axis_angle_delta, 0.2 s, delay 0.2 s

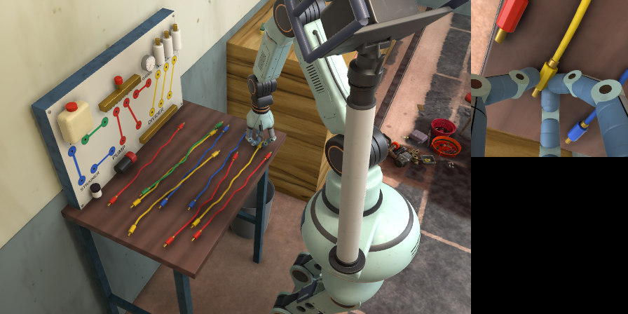R 334 -198 854, 0 0 -100, 100 -5 0, 6, tips 0 -19 144, 5 4 143, -5 5 143. Base. Camera -132 911 1948, 32 -64 -70, -89 -45 1

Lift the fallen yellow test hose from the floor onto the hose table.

gripper: 2.4; thumb: 0.0 -0.8 0.1; index: 1.2 0.7 0.2; middle: -1.1 0.6 0.2
base: 0.0 0.0 0.0
